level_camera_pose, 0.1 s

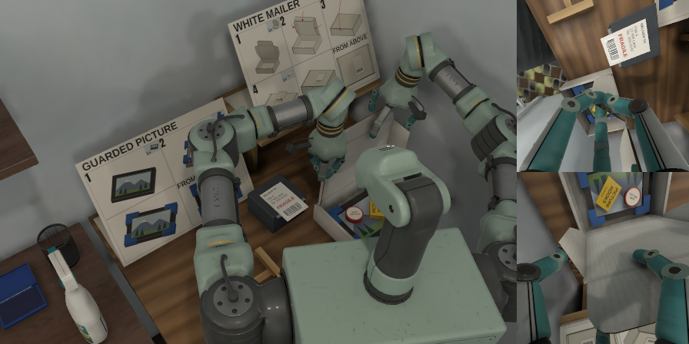R 326 959 1029, -18 98 5, -98 -19 10, 101, tips 0 -61 146, 49 28 146, -50 29 147. L 156 973 862, 0 100 0, -75 0 66, 0, tips 0 6 146, 7 0 145, -5 -6 146. Base. Camera 2056, 0 75 67, 100 0 0
R582740507482598505402481510101t500500500i500500500m500500500 L539743466500600500425500566000t500500500i500500500m500500500 B500500500

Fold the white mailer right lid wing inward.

R579739500479598494404478482099t500504500i499505500 L542743467500600500407500537040t500474479i466515468m532523467
